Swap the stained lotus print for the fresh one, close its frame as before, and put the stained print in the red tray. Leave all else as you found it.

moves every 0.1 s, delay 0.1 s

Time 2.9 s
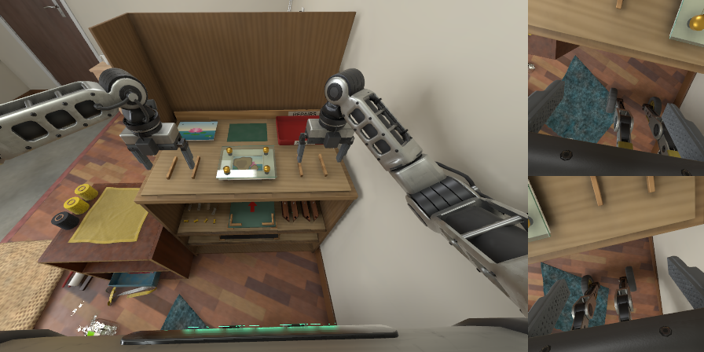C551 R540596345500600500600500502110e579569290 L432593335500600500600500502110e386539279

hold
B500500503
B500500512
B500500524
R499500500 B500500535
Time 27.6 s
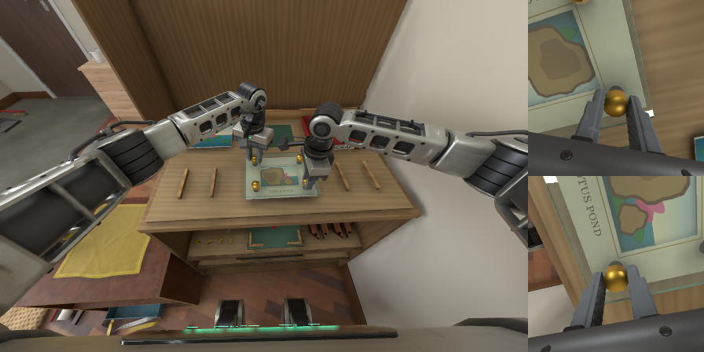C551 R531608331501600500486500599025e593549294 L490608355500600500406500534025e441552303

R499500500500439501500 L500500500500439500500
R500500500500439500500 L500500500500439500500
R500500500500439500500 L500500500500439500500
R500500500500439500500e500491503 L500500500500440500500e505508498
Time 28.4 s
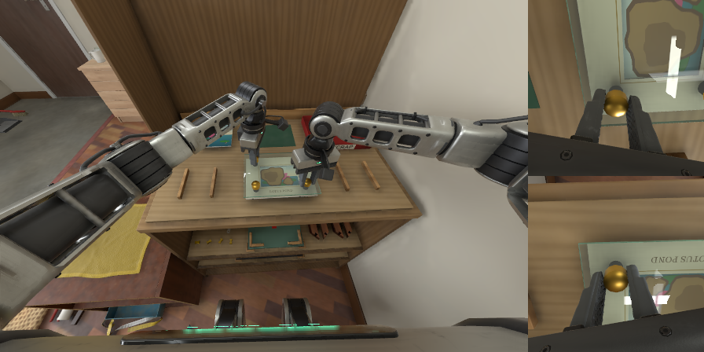C551 R531607331500600500407500464025e593544295 L491607355500600500488500401025e443557301

R500500500500464500500 L500500500500464500500
L500500500500487500500
hold
hold
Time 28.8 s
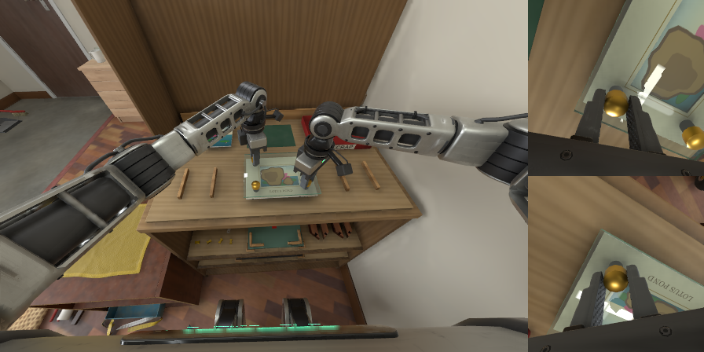C551 R531607331500600500430500428025e593543295 L491607355500600500530500405025e444558300

R500500500500509500511 L500500500500509500511
R500500500500521500500 L500500500500521500500
R500500500500538500500e500501500 L500500500500538500500
R500500500500553500500 L499500500500553500500
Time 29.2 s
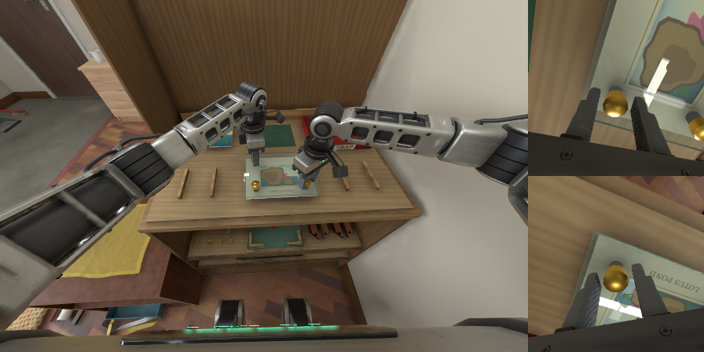C551 R531607330500600500417500445036e593543295 L491607355500600500510500400036e444558300

R500500500500560500500 L500500500500559500500
R500500500500561500500 L500500500500561500500
R500500500500561500500 L500500500500561500500
R500500500500560500500e499503499 L500500500500561500500e499496501
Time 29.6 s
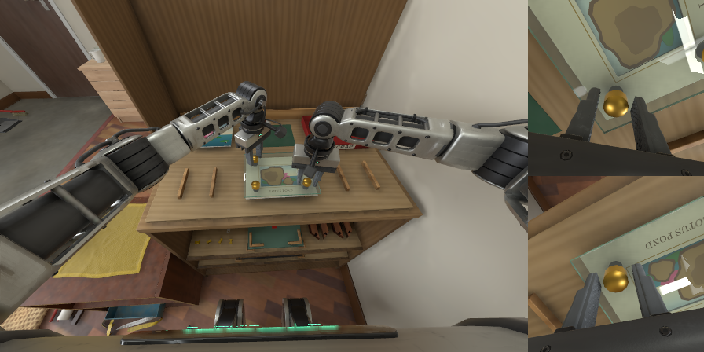C551 R531607331500600500404500528036e593545295 L491607355500600500430500428036e442555302

R500500500500560500500 L500500500500561500500
R500500500500561500500 L500500500500561500500
R500501500499561500500 L499500501500560500500
R500500500500561500500 L500499500500560500500
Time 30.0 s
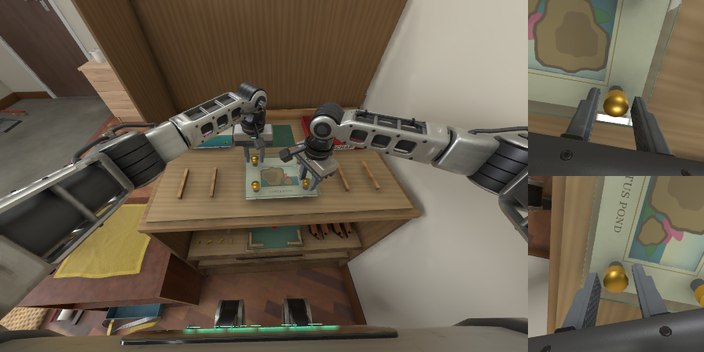C551 R531608331500600500462500592036e593548294 L490608355500600500400500510036e441553302

R500500500500561499500e499505499 L500500500500561500500
R500500500500561500500 L501500500500561500500
R500500500500561500500 L500500500500561500500
R500500499500561500500 L500500500500561500500
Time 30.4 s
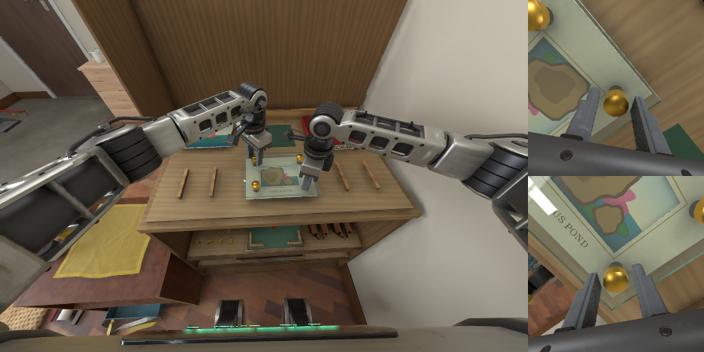C551 R531607331500600500548500588036e593551293 L491608355500600500445500584036e441550303

R499500500500561500500 L500500500500561500500
R500500500500561500500e499506498 L500500500499561500500
R500500500500561500500 L500500500499561500500
R500500500500560500500 L500500500500561500500
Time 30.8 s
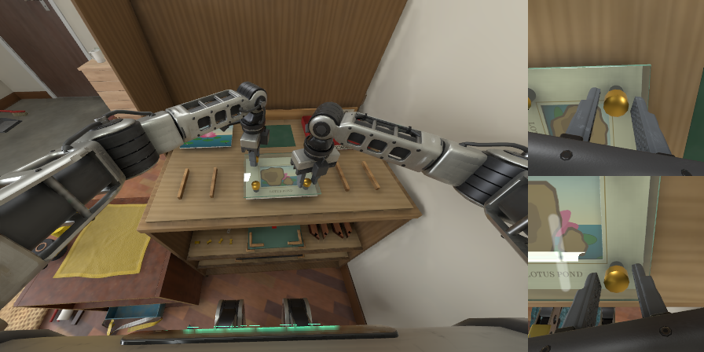C551 R531607330500600500599500517036e592554292 L491608355500600500531500595036e440548304

R500500500500560500500 L500500500500561499500e499501500
R500500500500561500500 L500500500500561500500
R500500500500561500500e498508497 L500500500500560500500
R500500500500561500500 L500499500500560500500
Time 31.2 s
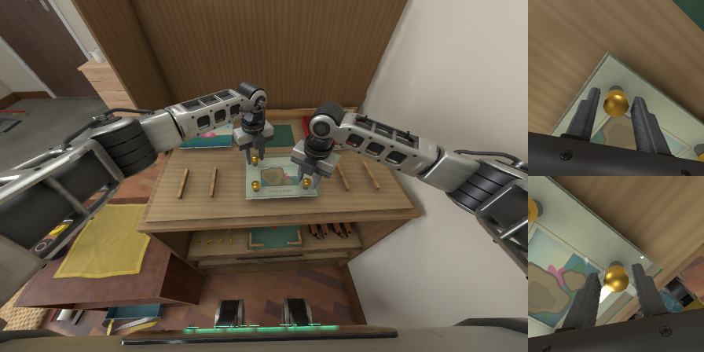C551 R531607330500600500575500434036e591558291 L491608355500600500594500535036e440547304

R500500500500561500500 L499500500500561500500
R500500500500557500500 L500500500500557500500
R500500500500536499500 L500500500500536500500
R500500500500513500500 L500500500500514500500
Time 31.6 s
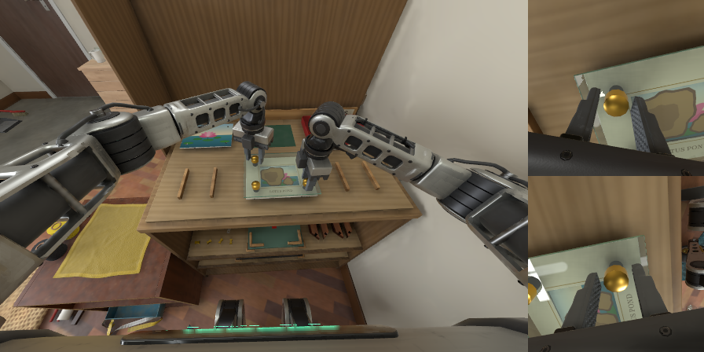C551 R531607330500600500501500400036e589563289 L491607355500600500589500454036e439545305

L500500500
R500500500500500500500
hold
hold
R500500500500490500482 L500500500500490500482
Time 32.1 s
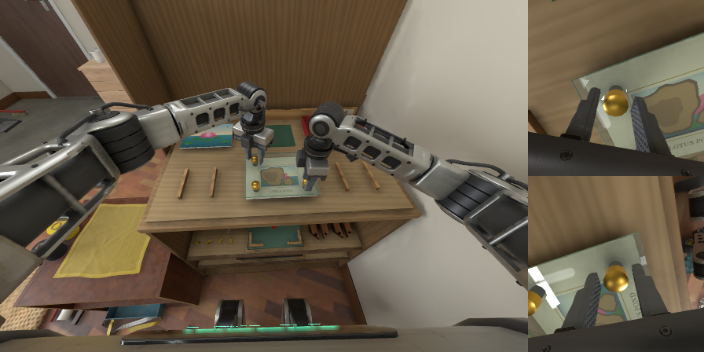C551 R531607330500600500496500400036e589563289 L491607355500600500586500450036e440545305

R500500500500478500500 L500500500500478500500
R500500500500462500500e504490504 L500500500500462500500
R500500500500448500500 L500500500500448500500
R500500500500441500500 L500500500500441500500
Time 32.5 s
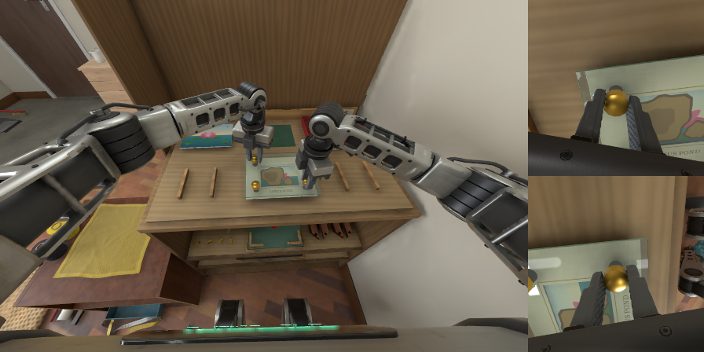C551 R531607330500600500527500404025e590561290 L490607355500600500598500479025e440545305

R500500500500439500504 L500500500500439500500
R500500500500439500500 L500500500500439500504
R500500500500439500500e504488503 L500500500500439500500
R500500500500439500500 L500500500500439500500
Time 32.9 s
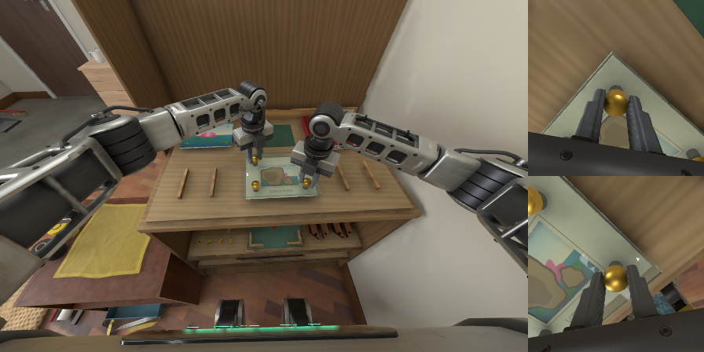C551 R531607330500600500592500460025e591557291 L490607355500600500579500562025e440546304

R500500500500439500500 L500500500500439500500e501507498
R500500500499439500500 L500500500500439500500
R500500500499439500500 L500500500500439500500
R500500500500439501500 L500500500500439500500
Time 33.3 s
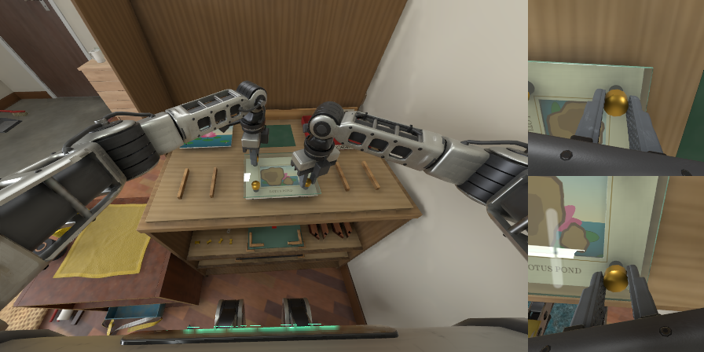C551 R531607330500600500589500546025e592553292 L490607355500600500501500600025e440549304

R500500500500439501500 L500500500500439500500
R500500500500439500500e501490503 L500500500500439500500
R499500500500439500500 L500500500500439500500
R499500500500439500500 L500500500500439500500
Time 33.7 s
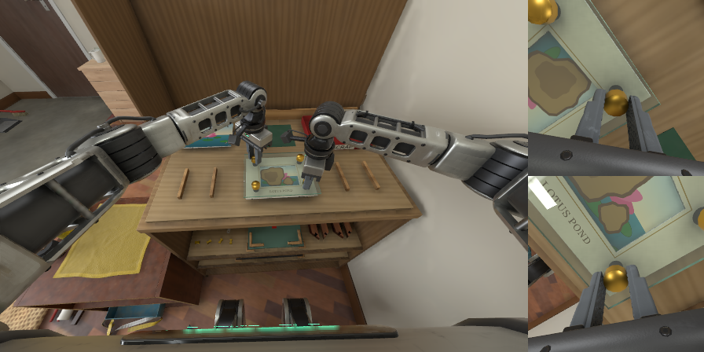C551 R531607330500600500519500598025e593550293 L490607355500600500422500563025e440551303

R500500500500439500500 L500500500500439500500e503508497
R500500500500439500500 L500500500500439500500
R500500500500439500500 L500500500500439500500
R500500500500439500500 L500500500500439500500
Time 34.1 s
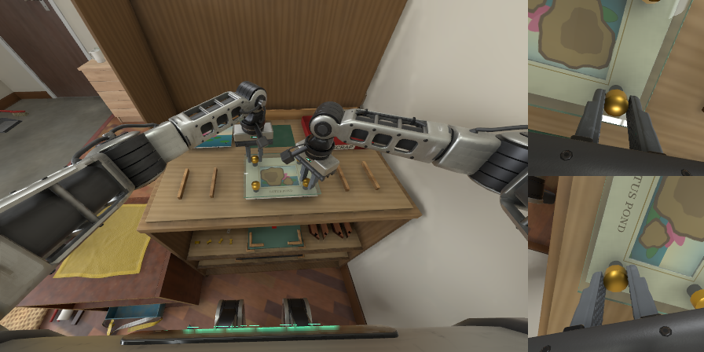C551 R531607330500600500435500576025e593547294 L491607355500600500402500479025e442554302

R500500500500439500500 L500500500500439500500
R500500500500439500500e500491503 L500500500500439500500
R500500500500439500500 L500500500500439500500
R500500500500439500500 L500500500500439500500
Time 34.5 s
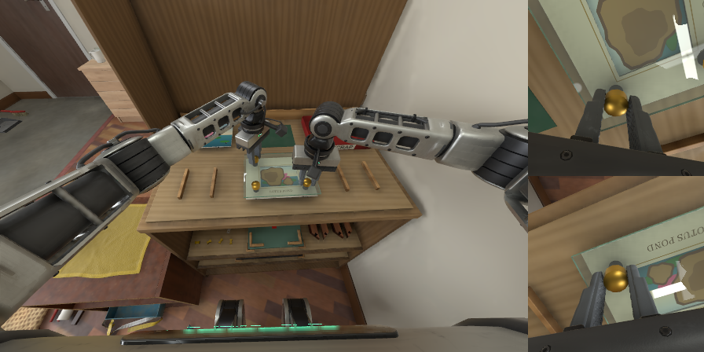C551 R531607331500600500400500497025e593544295 L491607355500600500456500410025e443556301

R500500500500443500500 L500500500500443500500
R500500500500464500500 L500500500500464500500
hold
R500500500500498500500 L500500500500498500500
